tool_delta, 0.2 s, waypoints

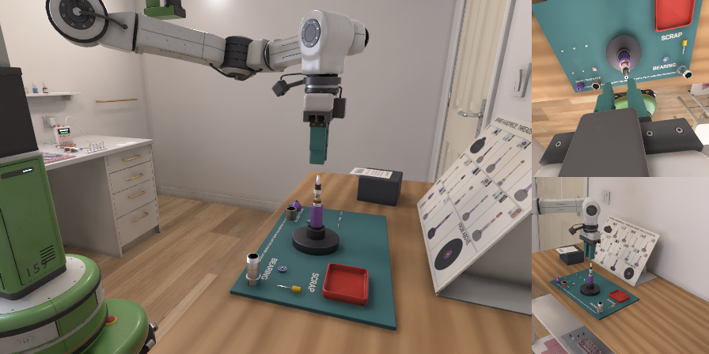R 105 142 600, 0 100 1, -32 0 -95, 23. Base. Camera 340, 0 29 96, 100 0 0

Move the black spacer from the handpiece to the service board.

R503511512500500500500 B500500500
